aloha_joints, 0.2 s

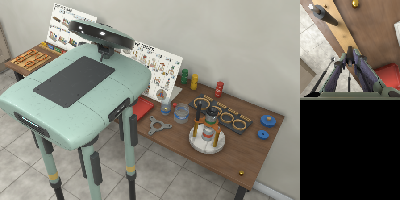R joints -120 77 69 119 -89 -114 123, 406 375 105, 0 -1 -100, 87 -50 1, 18. Torso joints 605. Base. Camera -608 -697 1253, 63 40 -66, 55 -83 2
[-2.090, 1.341, 1.210, 2.081, -1.547, -1.994, 2.144, 0.15, 0.605, 0.000, 0.000, 0.000]

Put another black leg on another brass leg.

[-2.087, 1.382, 1.193, 2.072, -1.590, -1.990, 2.135, 0.10, 0.606, 0.000, 0.000, 0.000]
